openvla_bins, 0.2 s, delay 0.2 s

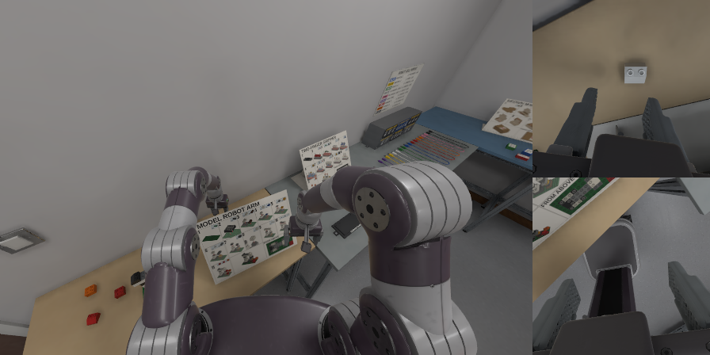R 123 226 636, 0 72 69, 100 -1 1, 94. L -233 181 916, 0 71 71, 100 1 -1, 49. Base. Camera 872, 0 -72 -69

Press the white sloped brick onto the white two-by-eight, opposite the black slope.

128 128 128 128 128 128 255 131 139 138 127 122 120 134 128 128 128
